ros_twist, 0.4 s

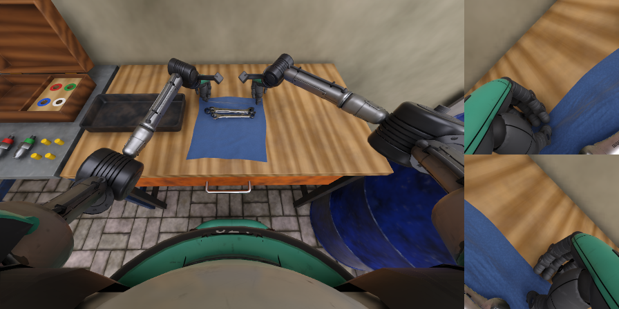R 653 -105 815, 0 0 -100, 98 17 0, 23, tips 15 27 125, 21 65 126, 4 65 126, -12 66 122, -28 68 109. L 654 110 813, 2 -1 -100, -99 17 -2, 4, tips 16 -42 120, 20 -59 123, 4 -63 124, -13 -63 122, -28 -65 110. Base. Head 0 54. Camera 119 0 1284, 48 0 -88, 0 -100 0

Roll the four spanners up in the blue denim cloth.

right_twist: {linear: {x: -0.001, y: 0.002, z: 0.013}, angular: {x: 0.00, y: 0.00, z: 0.00}}
right_gripper: {position: 0.000}
right_thumb: {thumb_x: 0.004, thumb_y: 0.059, thumb_z: -0.020}
right_index: {index_x: 0.000, index_y: -0.034, index_z: -0.009}
right_middle: {middle_x: 0.000, middle_y: -0.016, middle_z: -0.005}
right_ring: {ring_x: 0.000, ring_y: -0.015, ring_z: 0.000}
right_little: {little_x: 0.000, little_y: -0.018, little_z: 0.000}
left_twist: {linear: {x: -0.001, y: -0.001, z: 0.007}, angular: {x: 0.00, y: -0.02, z: 0.00}}
left_gripper: {position: 0.006}
left_thumb: {thumb_x: -0.006, thumb_y: 0.053, thumb_z: 0.022}
left_index: {index_x: 0.003, index_y: -0.021, index_z: 0.012}
left_middle: {middle_x: -0.002, middle_y: -0.005, middle_z: 0.007}
left_ring: {ring_x: 0.000, ring_y: -0.002, ring_z: 0.000}
left_little: {little_x: 0.001, little_y: -0.002, little_z: 0.000}
cmd_vel: {linear: {x: 0.000, y: 0.000}, angular: {z: 0.000}}
head: {pan: 0.00, tilt: 0.00}
